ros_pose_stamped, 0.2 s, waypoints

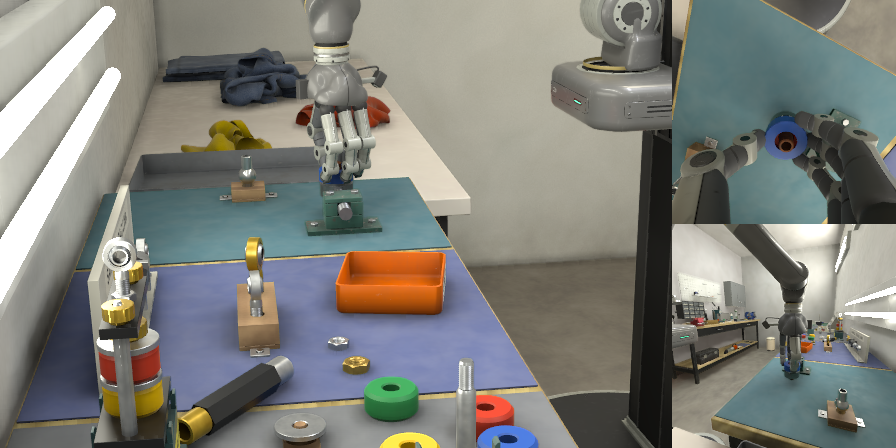R 604 127 935, 0 0 -100, -33 94 0, 50, tips 0 -35 175, 30 22 177, 0 39 178, -30 24 177. Camera 839 1960 1399, -12 -95 -29, -99 14 -3
pose: {position: {x: 0.6036, y: 0.1272, z: 0.9345}, orientation: {x: 0.166, y: -0.986, z: -0.001, w: 0.000}}
gripper: {position: 0.0503}
thumb: {thumb_x: 0.0000, thumb_y: -0.0351, thumb_z: 0.1755}
index: {index_x: 0.0303, index_y: 0.0222, index_z: 0.1767}
middle: {middle_x: 0.0000, middle_y: 0.0385, middle_z: 0.1784}
ring: {ring_x: -0.0303, ring_y: 0.0237, ring_z: 0.1774}

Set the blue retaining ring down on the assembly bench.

pose: {position: {x: 0.6058, y: 0.1289, z: 0.9345}, orientation: {x: 0.566, y: -0.824, z: 0.003, w: -0.001}}
gripper: {position: 0.0364}
thumb: {thumb_x: 0.0000, thumb_y: -0.0050, thumb_z: 0.1649}
index: {index_x: 0.0303, index_y: 0.0113, index_z: 0.1729}
middle: {middle_x: 0.0000, middle_y: 0.0165, middle_z: 0.1734}
ring: {ring_x: -0.0303, ring_y: 0.0100, ring_z: 0.1726}
